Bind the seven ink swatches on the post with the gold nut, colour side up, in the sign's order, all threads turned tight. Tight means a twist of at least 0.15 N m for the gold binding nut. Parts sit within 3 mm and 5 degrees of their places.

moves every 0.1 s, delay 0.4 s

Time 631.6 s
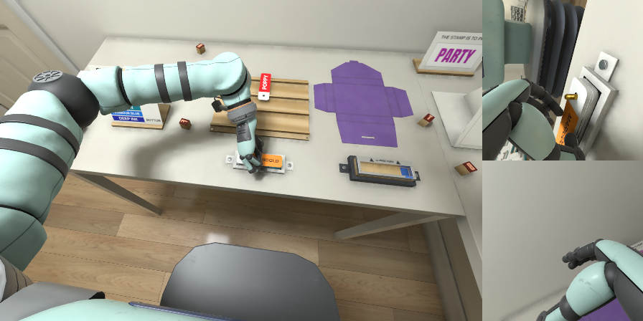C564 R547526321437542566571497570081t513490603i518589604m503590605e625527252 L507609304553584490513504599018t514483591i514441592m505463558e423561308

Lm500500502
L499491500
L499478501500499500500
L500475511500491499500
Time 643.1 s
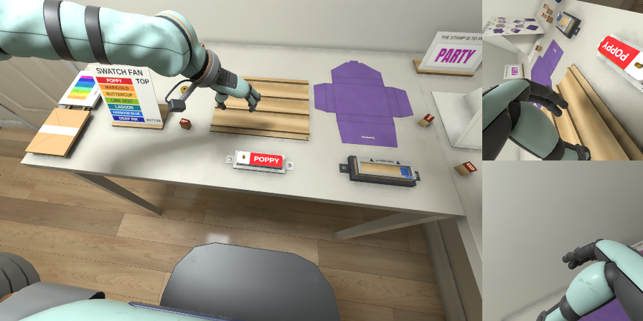C564 R547526321437542566571497570081t513490603i518589604m503590605e625527252 L491591334497598522401500483045t513490605i520432605m505432605e403525300

L484499520497466498500t500499500i500501500m500501500
L484500519498467497500t500497500i500502500m500502500
L483500518498467496500t500499500i501500500m500501500
L482501517498466497500i500501500e508498504
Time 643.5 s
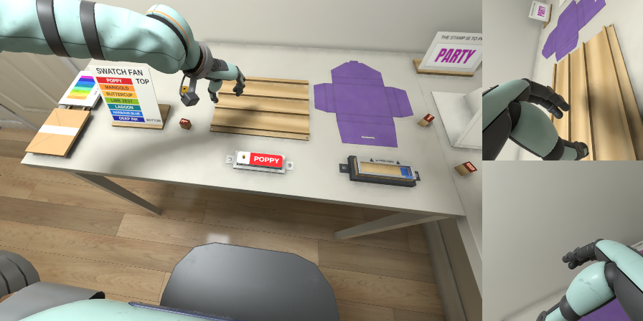C564 R547526321437542566571497570081t513490603i518589604m503590605e625527252 L484591344491599511422500437042t513488605i520433605m505433605e403524300

L482502516499466497500e511497505
L482503515500467497500e513498506
L480504514500467498500
L480504513500466498500
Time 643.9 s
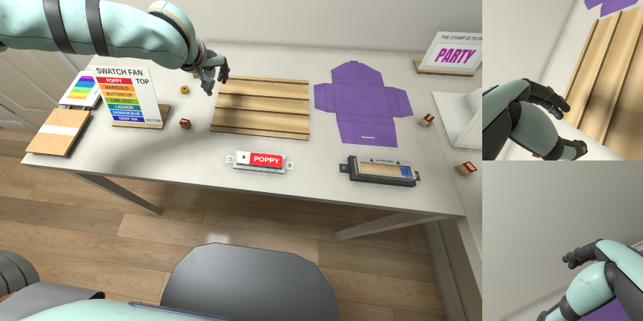C564 R547526321437542566571497570081t513490603i518589604m503590605e625527252 L477592351492600504457500410040t513487605i520434605m505435605e406523301

L479504512501466498500
L479505511501467498500
L479506510501467498500
L478508510501467499500
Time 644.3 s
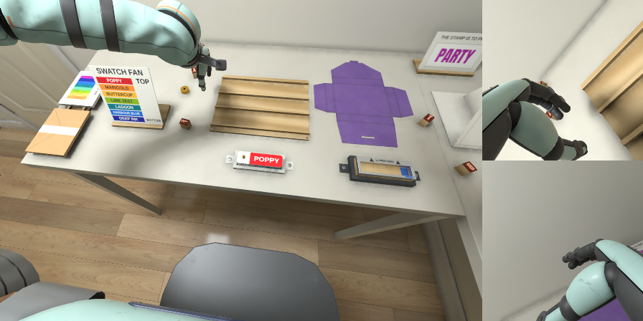C564 R547526321437542566571497570081t513490603i518589604m503590605e625527252 L468594358495600500507500400040t513487605i520434605m505434605e410523303

L477513510501470499500
L478518508501476499500
L483520504500487500500
L489518501500496500500
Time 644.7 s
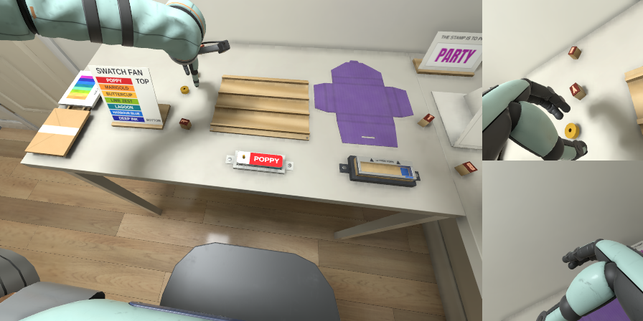C564 R547526321437542566571497570081t513490603i518589604m503590605e625527252 L458597364499600499560500420040t513487605i520434605m505434605e416523305

L494509500501499500500
L498501499
hold
hold
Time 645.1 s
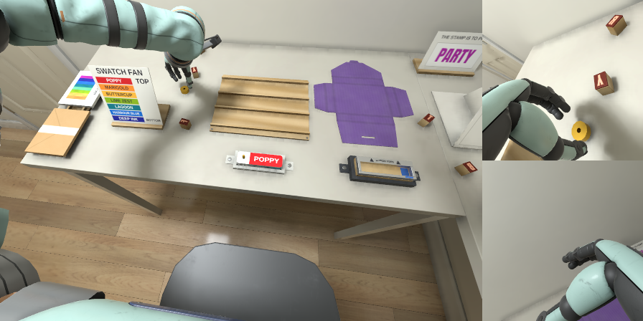C564 R547526321437542566571497570081t513490603i518589604m503590605e625527252 L451605367500600499576499436040t513487605i520434605m505434605e418528307

L501503498t500496500i500504500m500504500
L502507498t500495500i500505500m500505500
L502507498i500505500m500505500
L501505498t500496500i500505500m500505500
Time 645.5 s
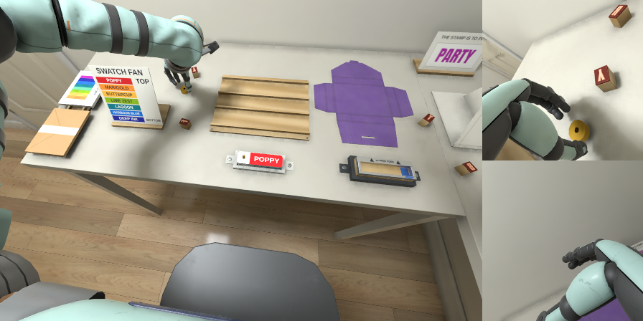C564 R547526321437542566571497570081t513490603i518589604m503590605e625527252 L450607367500600500577500436040t513487605i520434605m505434605e418529307

L500502499t500496500i500505500m500505500
Lt500496500i500505500m500505500
Lt500495500i500505500m500505500
Lt500495500i500505500m500505500
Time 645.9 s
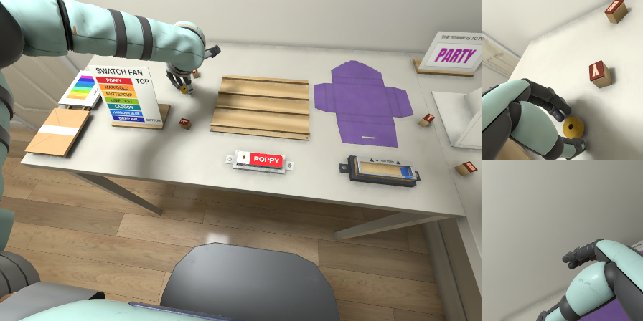C564 R547526321437542566571497570081t513490603i518589604m503590605e625527252 L451610366500600500577500436031t513483605i520439605m505439605e418531308

Lt499500500i500505500m500505500
L499497499t500497499i500501499m500501499
L499485499t500491498i500502499m500502498
L501472497500501500500t501485496i499503498m500504497e499484497
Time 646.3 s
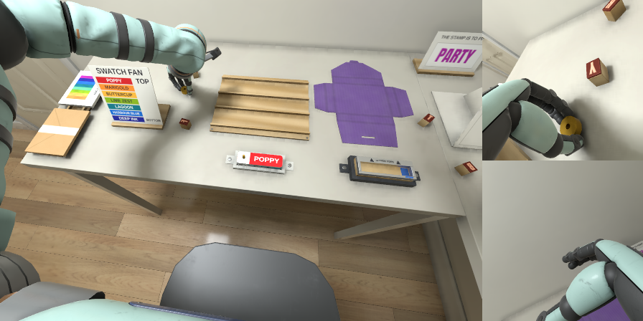C564 R547526321437542566571497570081t513490603i518589604m503590605e625527252 L451610366500600500577500436021t513479605i520446606m505445606e419531308

L506463490500505500500i499505499m500505498e496477494
L513462481500509500500i499506499m500507498e494475492
L524474467499517500500e493480492
L533489455499524500500e493489494
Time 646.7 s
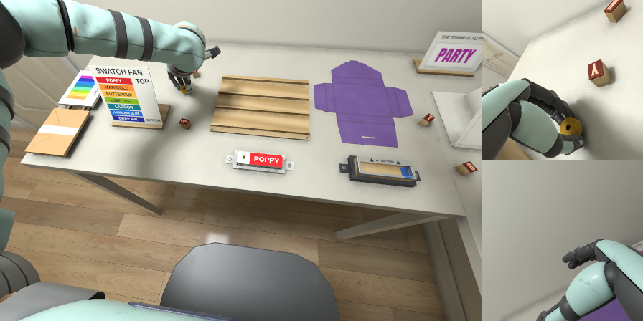C564 R547526321437542566571497570081t513490603i518589604m503590605e625527252 L451606366500600500577500436019t513478605i520446605m505446605e418527307

L537496449500527500500i499506498
L537499447500527500500
L538499447499528500500
L538499448499528500500
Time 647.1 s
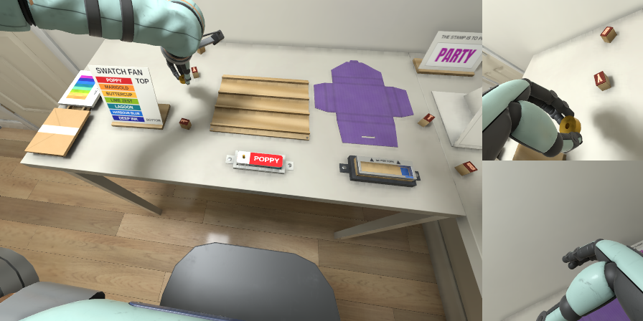C564 R547526321437542566571497570081t513490603i518589604m503590605e625527252 L461594353500600500558500419018t513477604i520446606m506446605e414518303

L538499447499528500500
L538500448499528500500
L536502451499526499500
L531505456499522499500
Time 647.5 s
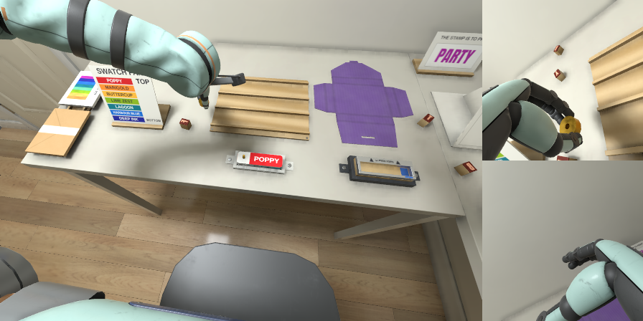C564 R547526321437542566571497570081t513490603i518589604m503590605e625527252 L478594331499600501520501402018t513477604i520447605m506446605e416516303

L521512470499515500500
L511517484499508500500
L503512493499504499500
hold
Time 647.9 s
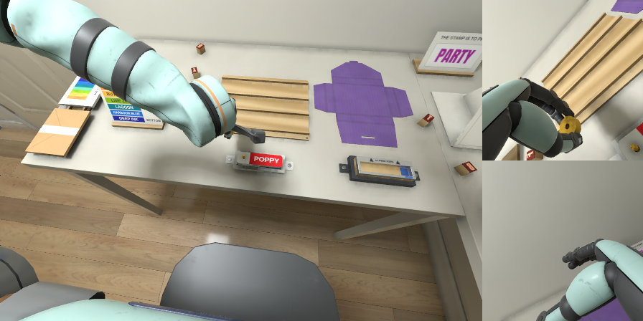C564 R547526321437542566571497570081t513490603i518589604m503590605e625527252 L494595310499600501482501402018t513477604i520447605m506446605e426517307

hold
hold
L501501498501500500500
L501504497502500500500
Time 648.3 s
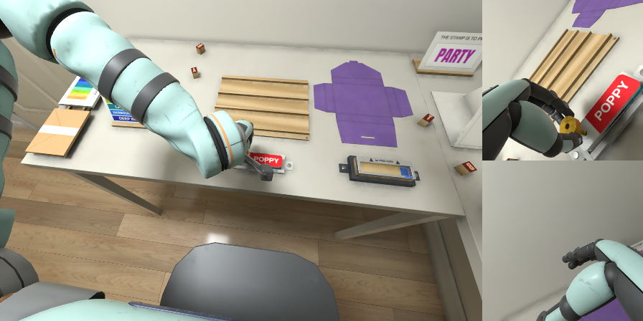C564 R547526321437542566571497570081t513490603i518589604m503590605e625527252 L497600306500600500474500404018t513477604i520447605m506446605e429522308

L500504497
L499503498
L499504499
L500504499
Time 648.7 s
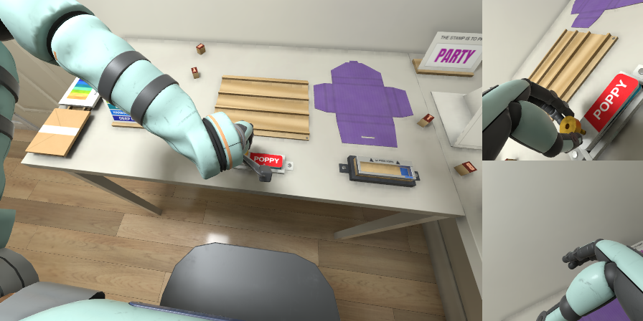C564 R547526321437542566571497570081t513490603i518589604m503590605e625527252 L497601306500600501474501404018t513477604i520447605m506446605e430523309

L500503499500503500500
L499502499500509500500
L499501499500525500500e469506497
L499500498500542500500
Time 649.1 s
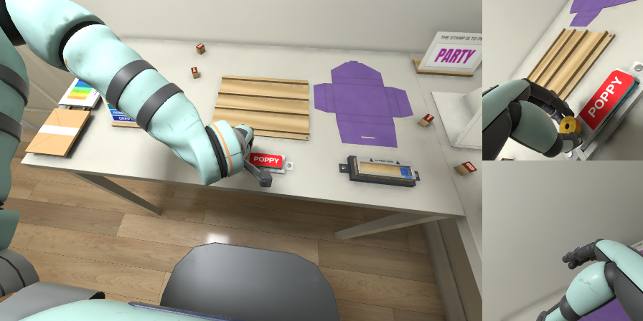C564 R547526321437542566571497570081t513490603i518589604m503590605e625527252 L497603306500600502474502404018t513477604i520447605m506446605e431525310

L498500498500550499500e457499486
L498500499499552499500
L498501498499551500500
L500500497499548499500
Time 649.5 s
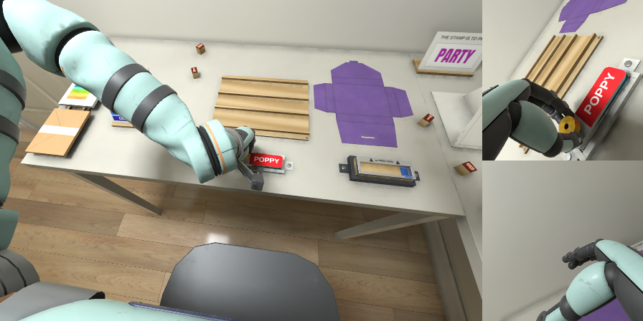C564 R547526321437542566571497570081t513490603i518589604m503590605e625527252 L497604306500600501448501414017t513477604i520447605m505446605e420527308

L500499500500530499500
L500497502501510499500
hold
hold
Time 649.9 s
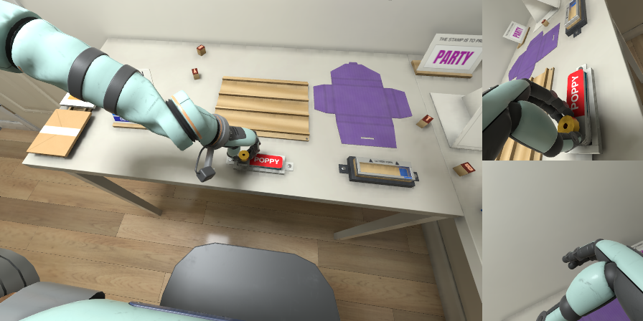C563 R547527321437542566571496570081t513490603i518589604m503590605e625527252 L497605305500600500403500474017t513476604i520447605m505445605e416516303

Lt500490498m499508497
hold
Lt500493498i500503499m500506497
Lt500498500i500501500m501501500
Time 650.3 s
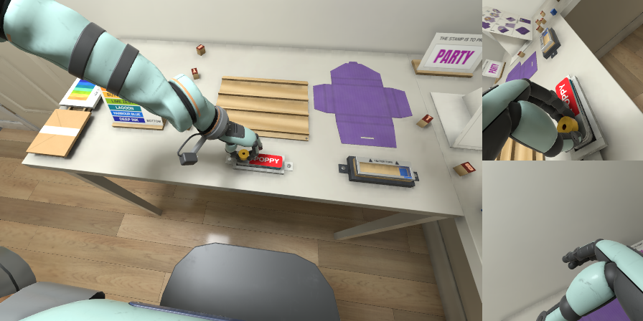C563 R547527321437542566571497570081t513490603i518589604m503590605e625527252 L497605306501600501400502492017t514476604i520448605m505445606e419512303

Lt500500499i500499500m501499500
Lt500501500i500498500m500498500
Lt500501500i500498500m500498500
Lt500502500i500497500m500497500
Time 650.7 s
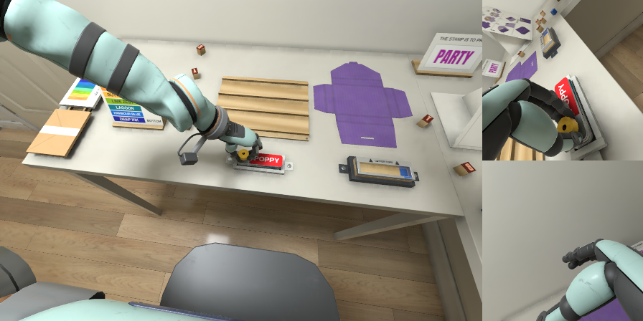C564 R547527321437542566571497570081t513490603i518589604m503590605e625527252 L497605306501600501400501492017t514477604i520448605m505446605e419512303

Lt499506500i500493500m500494500
hold
Lt499503500i500495500
hold
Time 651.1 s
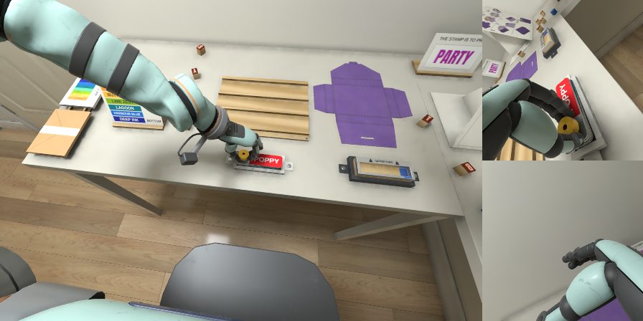C563 R547527321437542566571497570081t513490603i518589604m503590605e625527252 L497605306501600501400501492022t514479604i520445605m506443606e419512303

hold
hold
hold
Le495507501
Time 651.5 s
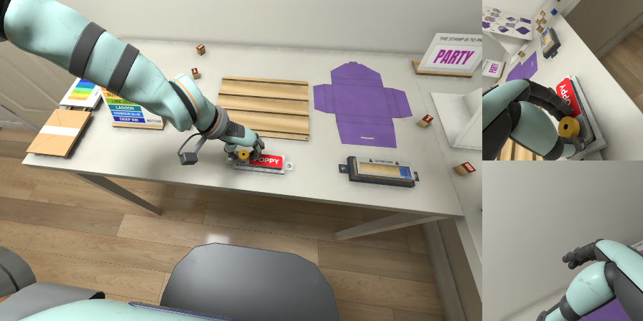C563 R547527321437542566571497570081t513490603i518589604m503590605e625527252 L497605306501600501400501492033t513483604i520438605m506438606e419512303

Le485520503
L500500499e479530503
Le477535502
Le478541501
Le478542498
Le482543496
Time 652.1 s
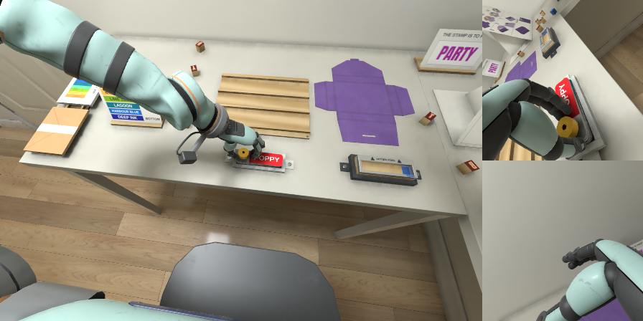C564 R547526321437542566571497570081t513490603i518589604m503590605e625526251 L497604305501600501400501491033t513483604i520438605m506438606e413518302

Le485545495
Le488548494
Le492548492
Le496534494
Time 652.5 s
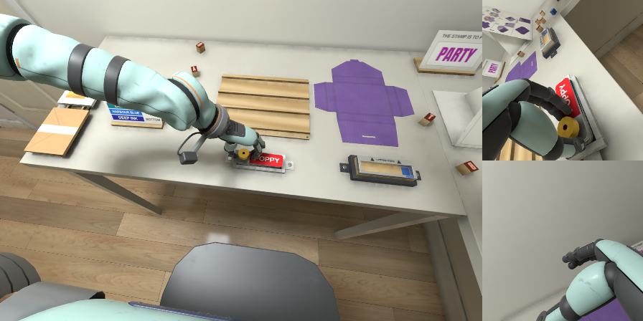C564 R547526321437542566571497570081t513490603i518589604m503590605e625527252 L497605306501600501400501492033t513483604i520438605m506438606e404537302

L499498499
hold
hold
hold
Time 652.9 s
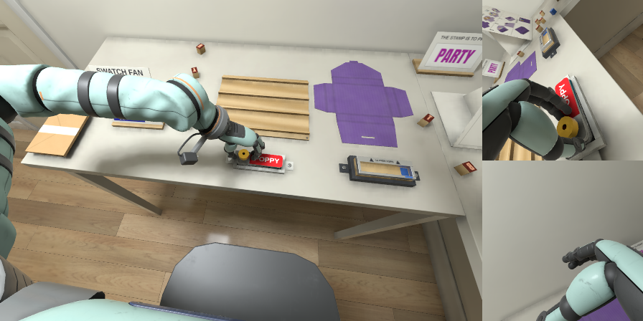C564 R547526321437542566571497570081t513490603i518589604m503590605e625527252 L497604305501600500400501492033t513483604i520438605m506438606e400555299

Rt501500500i500501500
Rt517510502i501506498m500503500
Rt542535496i502514493m500511497
Rt549560481i504526483m500527491
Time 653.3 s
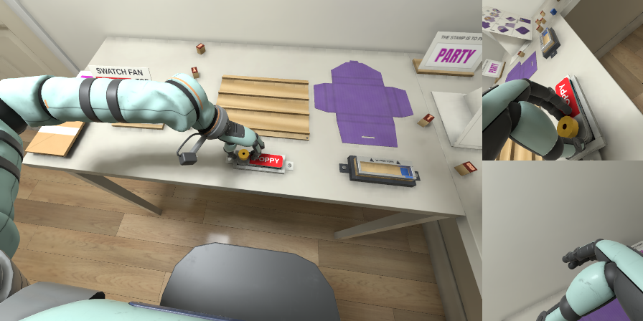C564 R547526321437542566571497570081t513490603i518589604m503590605e625527252 L497604305502600501400502491033t513483604i520438605m506438606e400555299

Rt529575465i504524482m500532484
Rt498567463m500526484
Rt485543474i501507493m500512491
Rt486519489i500501499m500505495
Rt493502500i496491508m500493505
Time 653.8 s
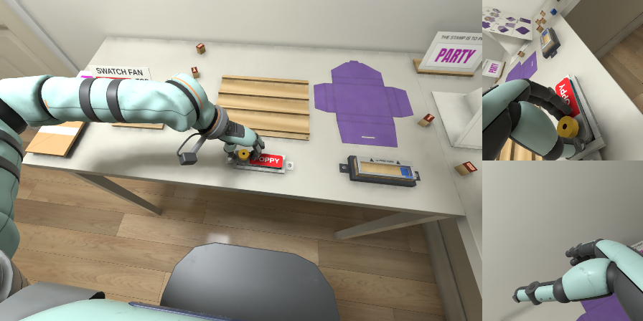C564 R547526321437542566571497570066t560530596i521608594m503609601e625527252 L497604305502600501400502491033t513483604i520438605m506438606e400555299

Rt494488509i492465521m500457518
Rt488475511i492440521m501421501
Rt478465506i496438511m502423472
Rt474465496i500454500m502452459
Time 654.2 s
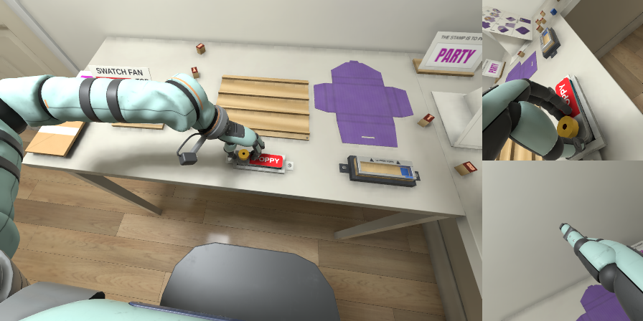C564 R547526321437542566571497570025t552584564i522618585m503627588e625527252 L497604305502600501400502491033t513483604i520438605m506438606e400555299

Rm501485471
Rt488485495i500492498
Ri500497499m500499496
Rt497497498i500498500
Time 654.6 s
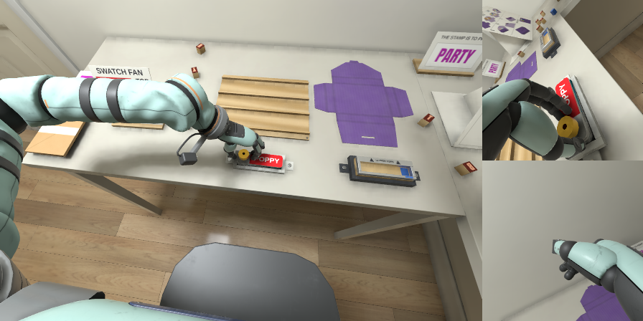C564 R547526321437542566571497570000t535558574i514556608m504543583e625527252 L497604305502600501400502491033t513483604i520438605m506438606e400555299

R499502500498501503500i500497499
R499509504492503510500i500498500m500500499e499504506
R499518508485506519500i500499500e498505508
R498528510478510527500e495506512
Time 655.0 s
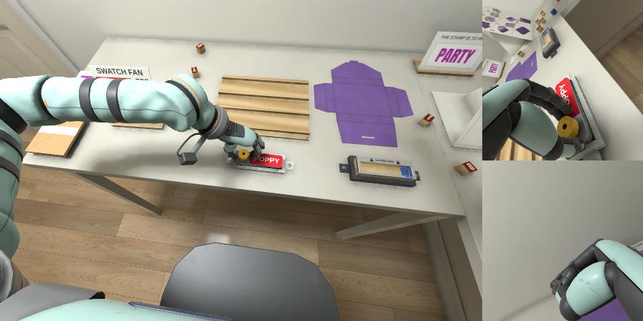C564 R547526321437542566571497570000t519538568i514541605m505536563e625527252 L497604305502600501400502491033t513483604i520438605m506438606e400555299

R496537511470515535500e494510516 L500499499
R494545509463521540500i500501500e491513520
R492552505457528542500e490514521
R490556499452536541500e489515522
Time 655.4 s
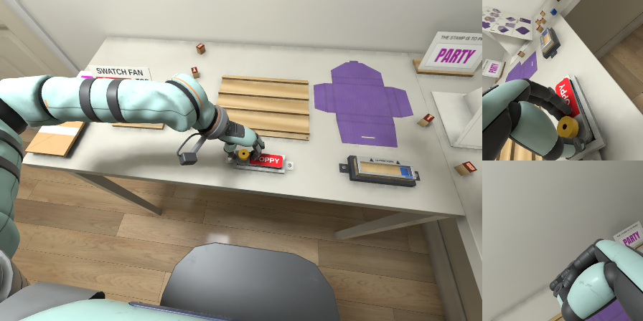C564 R546535324432538563574531560000t518537567i515540604m505536562e624529255 L497604306502600501400502491033t513483604i520438605m506438606e400555299

R487556492447542537500e487516523
R484554484443546532500i500501501e485517523
R481548477440548525500e484518522
R479539473439547518500e483518521
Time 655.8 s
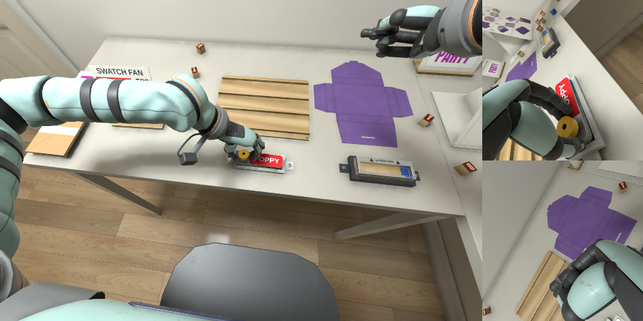C564 R543557327437538568544589491000t518537567i515538604m505536562e620535264 L497604305502600501400502491033t513483604i520438605m506438606e400555299

R478528471440544511500i500501500e484517518
R478518473443539505500e484516516
R480510477448533500500e485514514
R482504482455526498500i500499500e486513512
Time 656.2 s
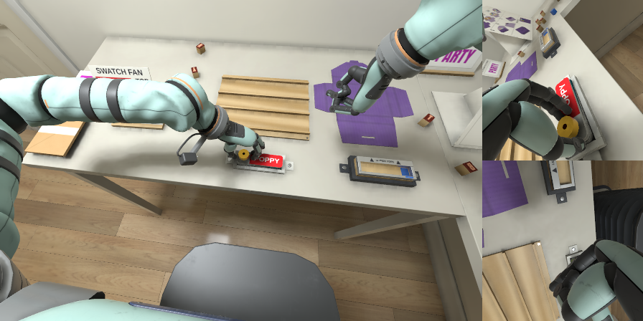C564 R537578319460571557483556419000t518537567i515539604m505536562e614543272 L497604305502600501400502491033t513483604i520438605m506438606e400555299

R485501487464520497500e489511509
R490499491474514497500i500499500e492508506
R494498495485507499500i500501500e495505504
R498498497495503500500
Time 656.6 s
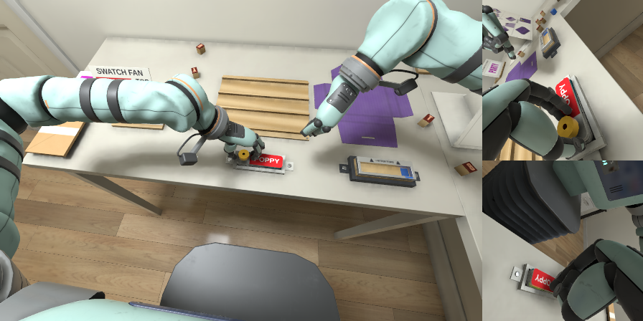C564 R528587306475597496430479431000t518537567i515540604m505536562e607549278 L497604305502600501400502491033t513483604i520438605m506438606e400555299

hold
R500498499
Ri499501501
hold
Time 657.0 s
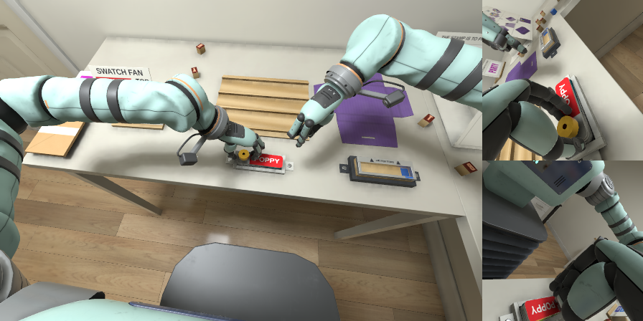C564 R525587303476594474421466449000t518537567i515538604m505536562e605550280 L497604305502600501400502491033t513483604i520438605m506438606e400555299

hold
Ri500501501
R500498498
hold
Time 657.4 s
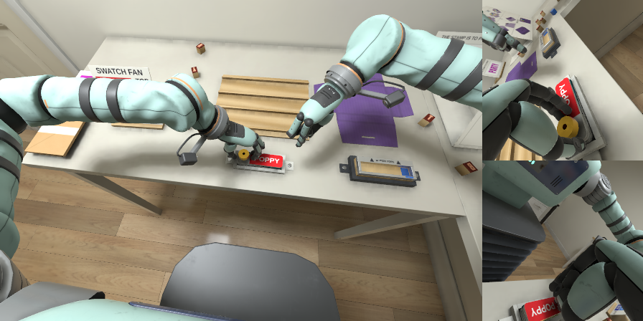C564 R525587303476594474421466449000t518537567i515539604m505536562e606550280 L497604305502600501400502491033t513483604i520438605m506438606e400555299

R500498498
hold
hold
R494508500 L500497500500491501500
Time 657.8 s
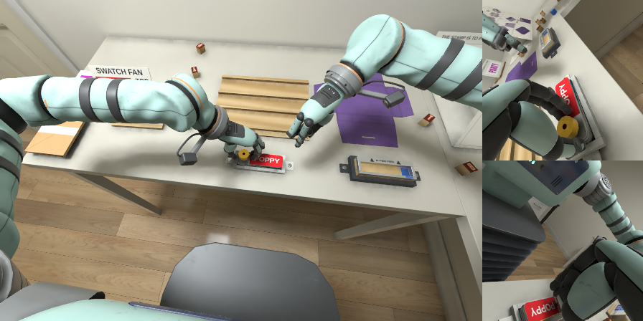C564 R525587303476594475421466449000t518537567i515539604m505536562e606550280 L497604305502600501400502491033t513483604i520438605m506438606e400555299

R487518501 L500495501499479502500
R483524501 L500496501499468501500e505507502
R481528501500499500500 L500498500500459500500
R484527501 L500499499501455500500
R488523501 L500498499501454500500
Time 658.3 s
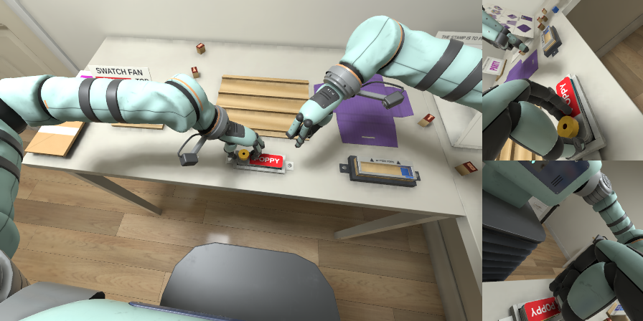C564 R522591303476594474421466449000t518537567i515539604m505536562e604553281 L497603306500600500403500476033t513483604i520438605m506438606e401554299

R494517500 L501498499500454500500
R498512499 L501498499500457501500
R500506498 L503498502501473501500
L504499505
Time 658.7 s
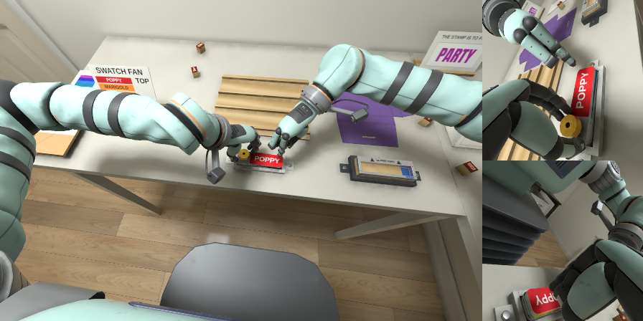C564 R515603304476593474422466448000t518537567i515539604m505536562e597560284 L497603306500600499437500422033t513483604i520438605m506438606e409558303

Ri499502501 L497500508
L490499510
L492499513
L499499516t499495500
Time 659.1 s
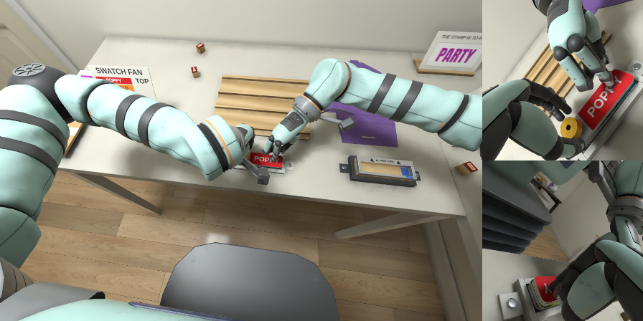C564 R515606304476594474422466448000t518537567i515539604m505536562e596561284 L498603307500600500474500403034t513484604i520438605m506438606e420557308

L508499514t500493499
L514499508t503491499
L516498499t506492500
L515498491t508495500
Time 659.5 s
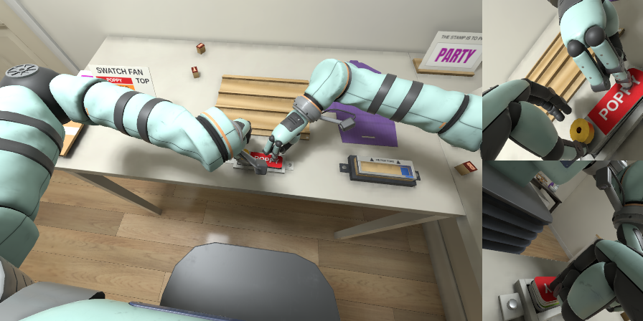C564 R515606304476594474421466448000t518537567i515540604m505536562e597561284 L496603313500600500474500403038t510489605i520438605m506438606e416557307

L509499485t507500501
L501500482t505504501
L492499485t502506501
R499500499 L486499490t499508501
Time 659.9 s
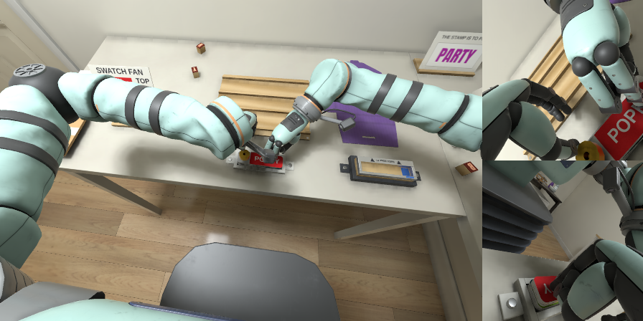C564 R515606304476594474421466449000t518537567i514541605m505536562e597561284 L501603314500600500474500404026t511476603i520438605m506438606e422557308

L483499498t496509501
L484499506t494508501
Ri500498499 L490499513t491503500
L498499516t491498500
